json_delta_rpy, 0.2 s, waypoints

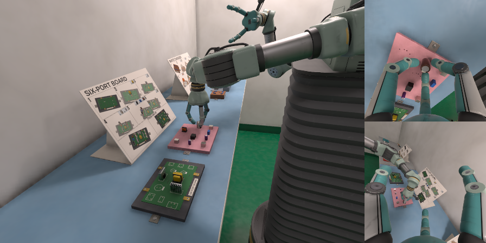R 446 -148 440, 43 90 -7, 90 -43 -6, 142, tips 0 -82 147, 71 41 147, -71 41 147. L 545 97 45, 0 0 -100, -39 -92 0, 30, tips 0 23 146, 20 -12 147, -20 -11 147. Base. Camera 242 839 420, 42 -80 -42, -90 -44 -6

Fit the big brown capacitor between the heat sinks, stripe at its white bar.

{"right": {"position": {"x": -0.3, "y": 0.1, "z": 0.2}, "rotation": {"roll": -0.1, "pitch": 0.0, "yaw": 0.0}, "thumb": {"thumb_x": 0.0, "thumb_y": 0.1, "thumb_z": 0.0}}, "left": {"position": {"x": -0.1, "y": 0.0, "z": -2.0}, "rotation": {"roll": 0.0, "pitch": -0.1, "yaw": 0.0}, "thumb": {"thumb_x": 0.0, "thumb_y": 0.1, "thumb_z": 0.0}, "index": {"index_x": 0.2, "index_y": 0.0, "index_z": 0.0}, "middle": {"middle_x": -0.1, "middle_y": 0.0, "middle_z": 0.0}}, "base": {"forward": 0.0, "left": -0.1, "turn_left": 0.0}}
